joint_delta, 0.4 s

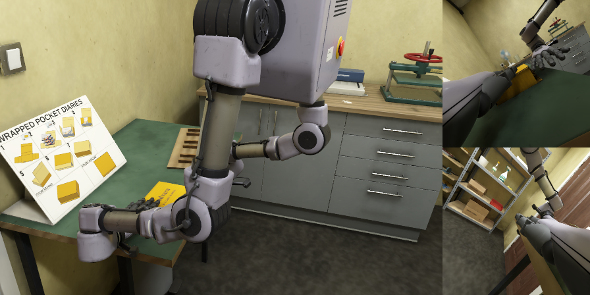R joints -17 -6 89 57 -79 -106, 225 -33 809, 2 41 -91, 3 91 41, 30, tips 56 104 75, 30 143 97, 5 154 101, -20 145 97, -44 122 86. L joints -2 10 76 81 -78 -96, 338 134 835, 1 -52 -86, -23 83 -51, 29, tips 55 -104 74, 30 -143 97, 5 -152 104, -20 -145 98, -44 -123 85. Torso joints 635. Base. Camera -219 744 1518, 41 -80 -44, -88 -47 3

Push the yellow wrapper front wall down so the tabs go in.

R502497501494500510500t501500500i500500501m500499500r501499501l500500499 L489495511485531437499t500500500i500503503m500497495r501508508l500499500 B500500500
